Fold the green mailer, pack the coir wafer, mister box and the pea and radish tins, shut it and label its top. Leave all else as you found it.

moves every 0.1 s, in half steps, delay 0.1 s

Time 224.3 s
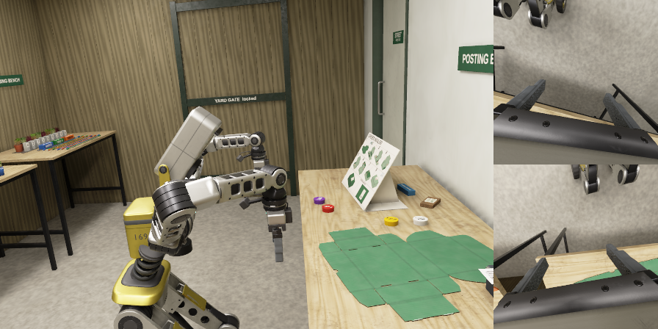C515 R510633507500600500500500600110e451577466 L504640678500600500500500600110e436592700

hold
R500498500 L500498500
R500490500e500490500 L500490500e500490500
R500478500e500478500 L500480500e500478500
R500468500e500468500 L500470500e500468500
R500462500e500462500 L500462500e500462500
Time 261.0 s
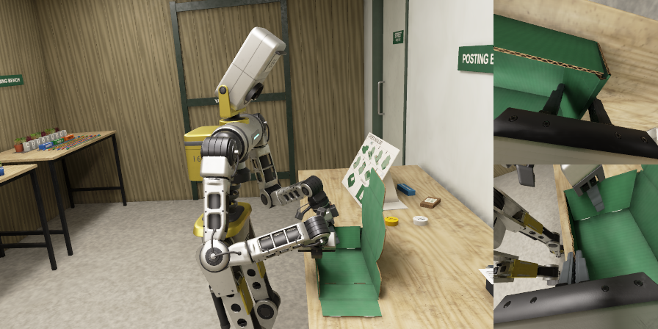C515 R543655542508570571599501488003e468631502 L567663575536593495512500599043e514637637

L503518513502500504460
L504508508502500501474
L502504501
L502504501500500500497
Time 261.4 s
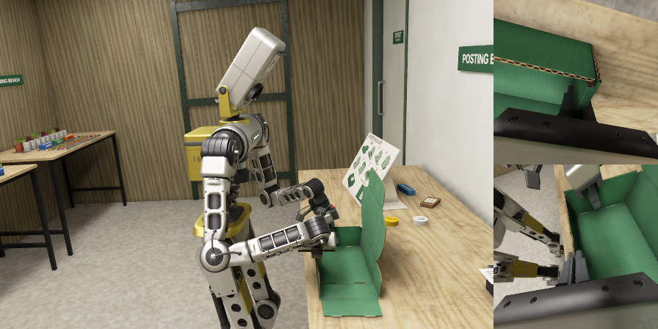C515 R543655542508570571599501488003e468631502 L567665577534594496512500599009e514638638

L502506501500500497500
L502510501501500493500
L502514501501500490505
L500518500501500490500
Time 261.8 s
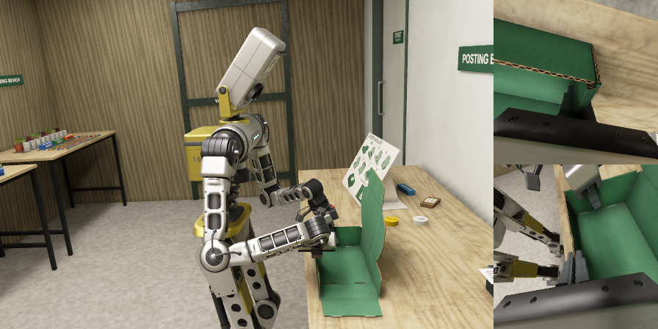C515 R543655542508570571599501488003e468631502 L567665577538592495512500599009e513638639

L500522500499500492500
L499524502499500492500
L499522502
hold
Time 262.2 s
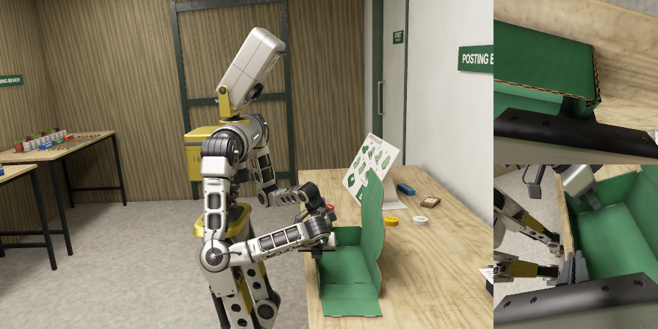C515 R543655542508570571599501488003e468631502 L567666577543590495512500599009e512638641

hold
L499512502502500504514
L499506502502500510531
L500498500501500511500
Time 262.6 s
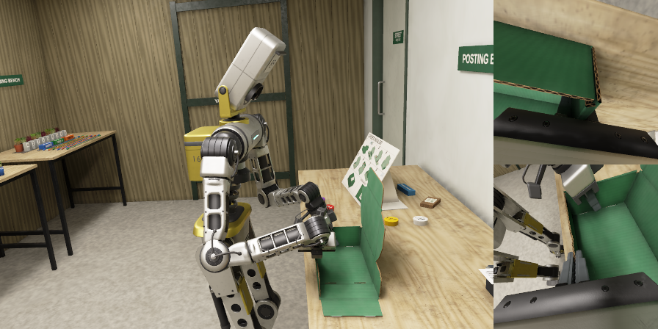C515 R543655542508570571599501488003e468631502 L567667577539592496512500599040e512638640

L504490498501500511500
L501494498
L501500498
L500504500
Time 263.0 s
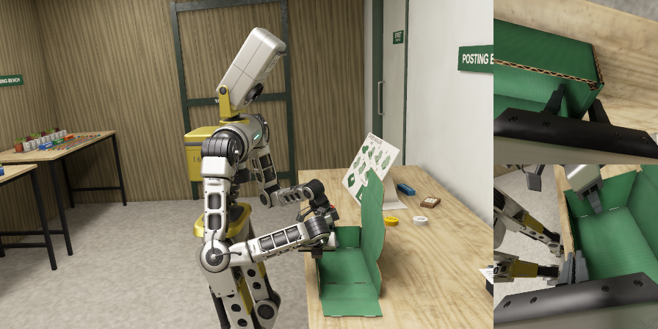C515 R543655542507570571599501488003e468631502 L567666577534594496511500599040e514638638

hold
hold
L500502500500500500460
hold
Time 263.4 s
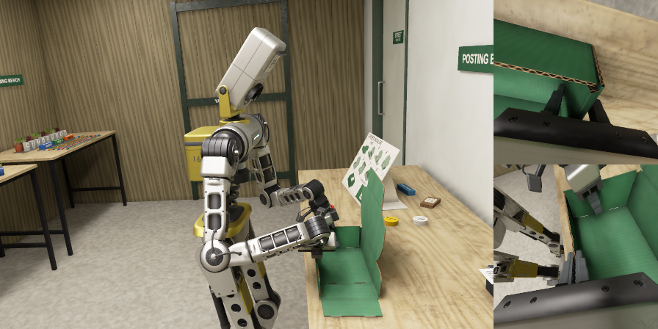C515 R543655542507570571599501488003e468631502 L567666577534594496512500599020e514638638

L502500501
hold
L502500501500500500497
L502500501500500497500
L500502500499500492500
L500508500499500489505
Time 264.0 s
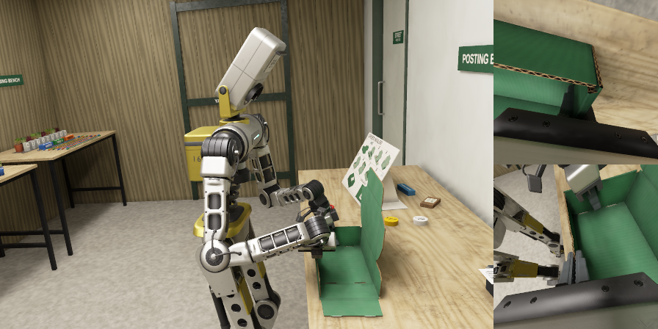C515 R543655542508570571599501488003e468631502 L567666577536593496511500599009e513638639

L500514500499500489500
L499520502498502490500
L499526502499502492500
hold
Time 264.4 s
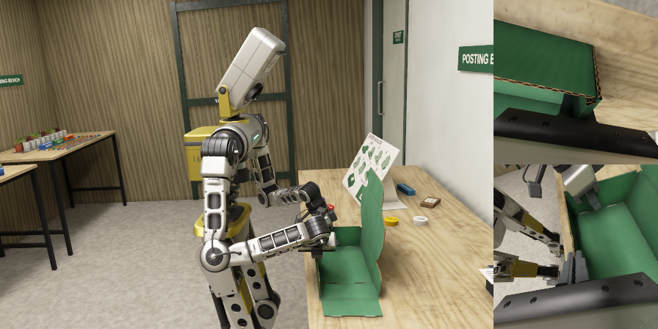C515 R543655542508570571599501488003e468631502 L567667577542591495511500599009e512638640

hold
hold
L497518500500500503514
L499508502501500508531
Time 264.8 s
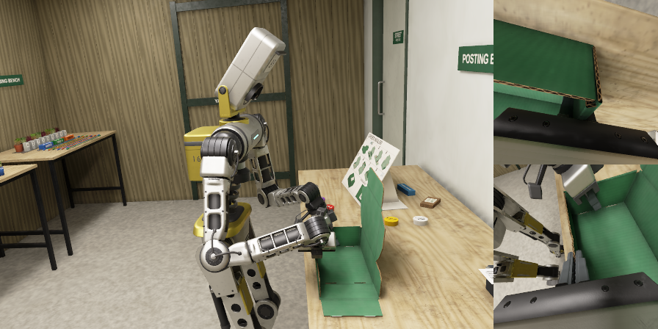C515 R543655542508570571599501488003e468631502 L567667577541591495511500599009e512638640

L499498502501500511500
L503490500501500508500
L501494498500500506500
L500502500
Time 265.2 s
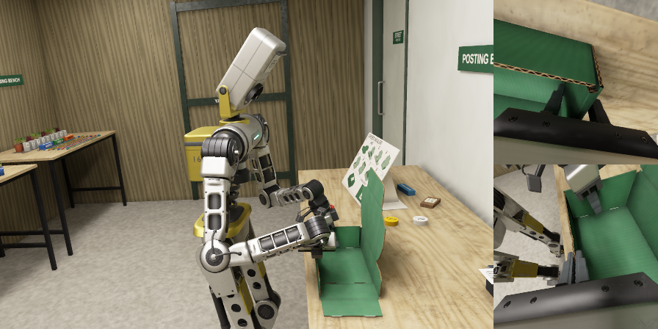C515 R543655542507570571599501488003e468631502 L567666577534594496511500599040e514638638

hold
hold
hold
L500502500500500500460
hold
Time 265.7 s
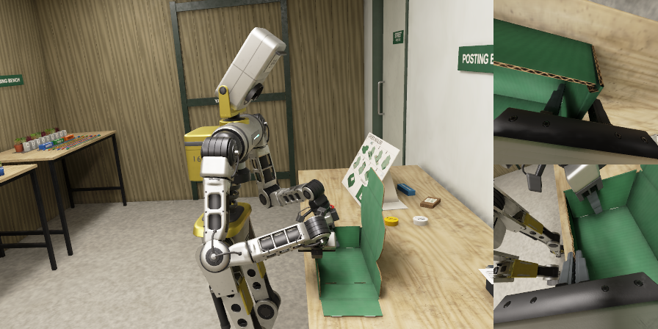C515 R543655542507570571599501488003e468631502 L567666577534594496511500599040e513638638

hold
hold
hold
hold
L502500501501500498506
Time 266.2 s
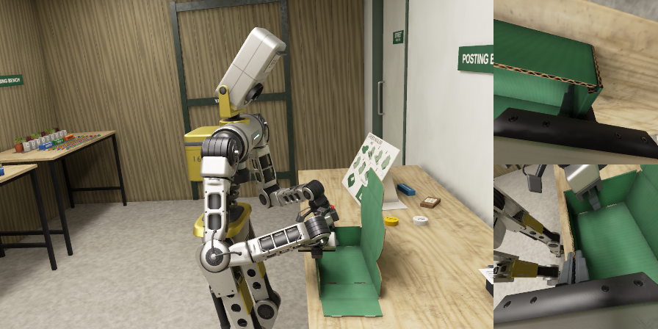C515 R543655542507570571599501488003e468631502 L567667577534594496511500599009e513638638

L500500500500502494500
L500504500499500492500
L500512500499500489500
L500520500499502489500
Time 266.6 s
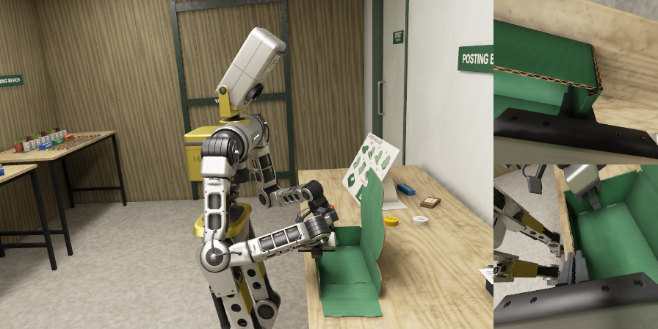C515 R543655542507570571599501488003e468631502 L567667577538593496511500599009e512638640

L500528500499502492500
L499530502499502492500
L499530502
L497530500500502494505
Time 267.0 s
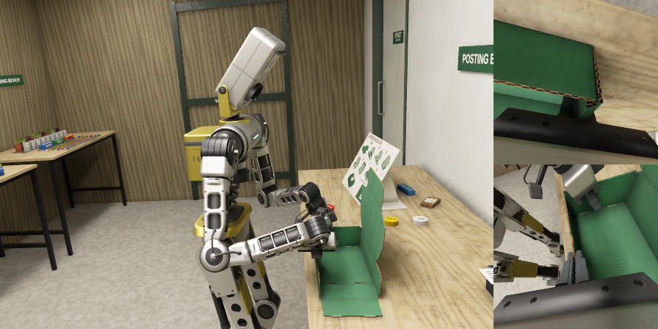C515 R542655542508570571599501488003e468631502 L567667577542591495511500599009e512638640

hold
hold
hold
hold
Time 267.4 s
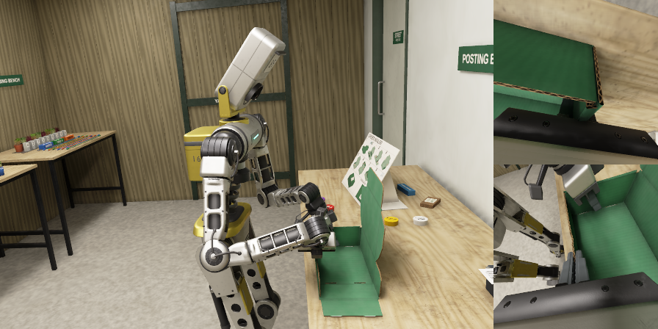C515 R542655542508570571599501488003e468631502 L567667577542591495511500599009e512638640

hold
hold
hold
hold
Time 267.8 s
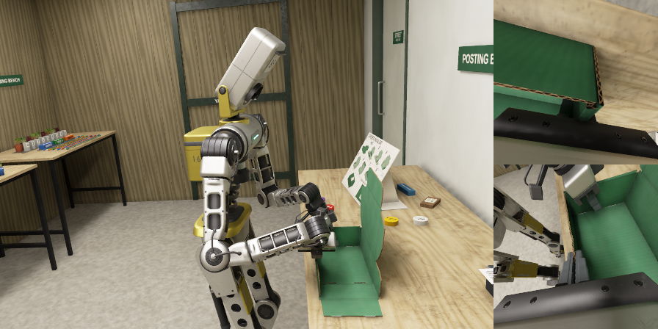C515 R542655542508570571599501488003e468631502 L567667577542591495511500599009e512638640

hold
hold
L497512500501502496527
L497500500
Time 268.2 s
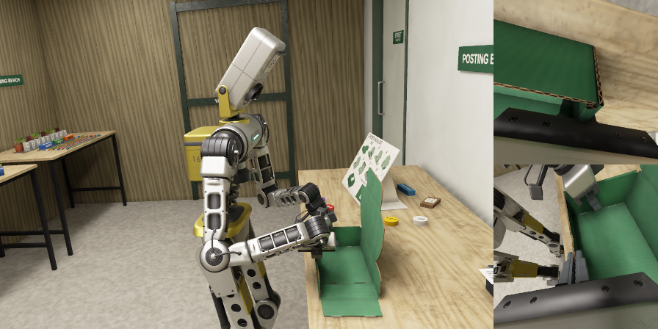C515 R542655542507570571599501488003e468631502 L567667577541591495511500599024e512638640

L499496504508500494500
L501496511518500491500
L503496513524502494500e518494491
L501498511522502495500e518494491
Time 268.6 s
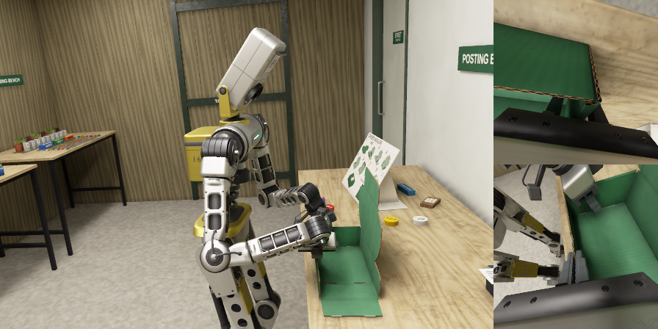C515 R543655542507570571599502488003e468631502 L567666579544590505512489599036e514638639

L502504507514500496500e509496495
L500510503
L500516500
L500518500
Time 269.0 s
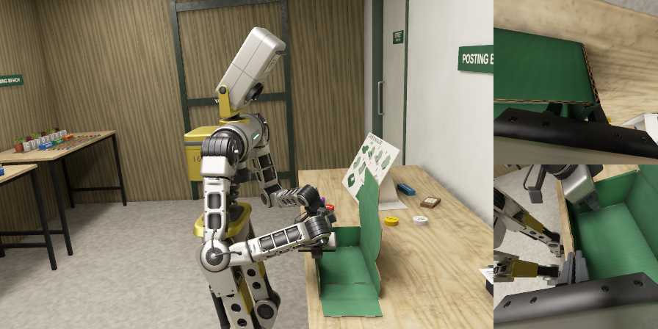C515 R543655542507570571599502488003e468631502 L567666580545589510512483598036e515637638

L500518500
hold
hold
L502504501
L504494501501500496500
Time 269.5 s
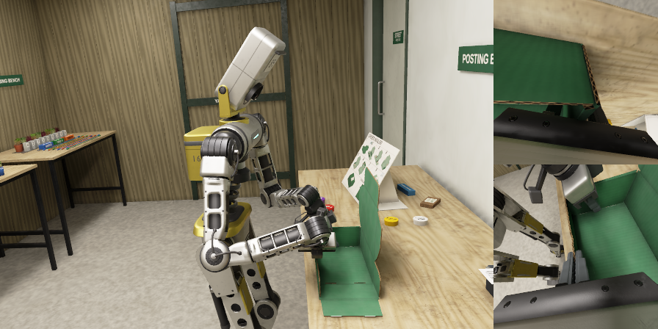C515 R543655542507570571599501488003e468631502 L567667580544589510512483598036e515637638

L517490499500502487500
L525490498498502480500
L520500498499502486500
L508510499
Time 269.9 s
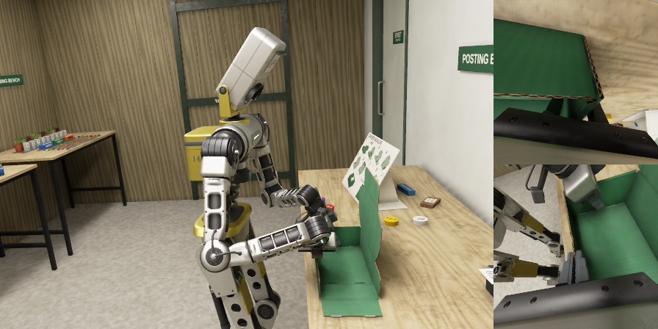C515 R543655542507570571599502488003e468631502 L570665579552585509512483598036e516637639

L504518501
L503522503
L503528503
L503532503
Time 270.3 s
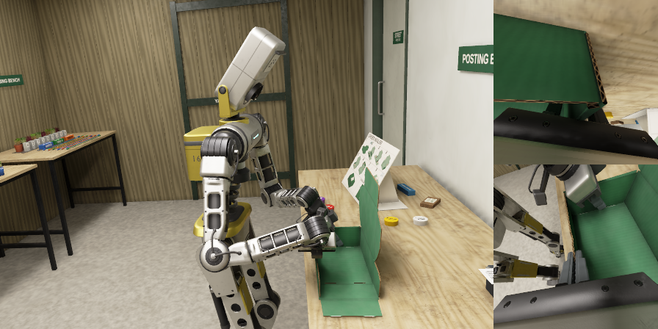C515 R543655542508570571599501488003e468631502 L571665579552585508512484598036e515637639

hold
hold
hold
hold
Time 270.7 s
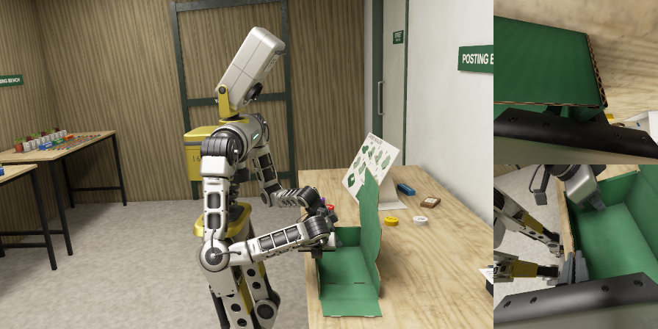C515 R543655542508570571599501488003e468631502 L570666579551586507513484598036e515637639

hold
L497512500494498498494
L491498495486498504486
L484498491481498507500
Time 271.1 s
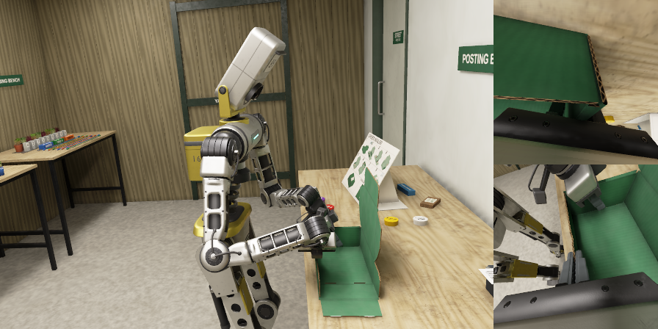C515 R543655542507570571599502488003e468631502 L570666578548588503513490599022e514638640

L482502493479498509477
L488504495486498507500
L494504500497500503500
L496504499
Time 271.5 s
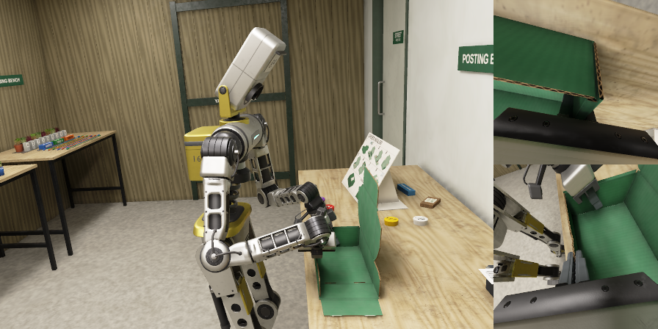C515 R542655542507570571599502489003e468631502 L568666577544589495511500599009e512638641

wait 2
R501502498497502500522
R501496493 L496502499
R499472467497500497500
R492446441495498493494 L497500500
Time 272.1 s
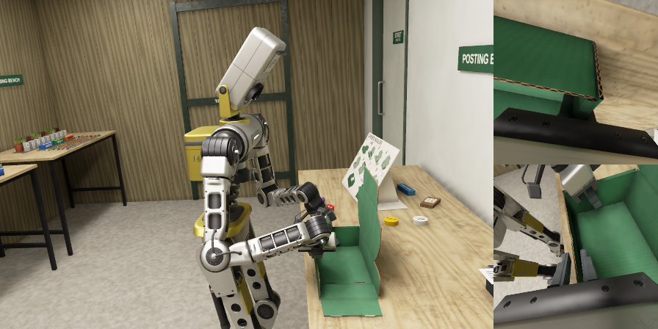C515 R542654541507571571599502488025e468630500 L567666577544589495511500599009e511638641

R482446428486488486500e489462439 L502498501
R477462428474478478491e483452431 L506496505
R478480439465472473500e478456445 L512496510500504500500
R480494452462470473496 L517496514500506500500
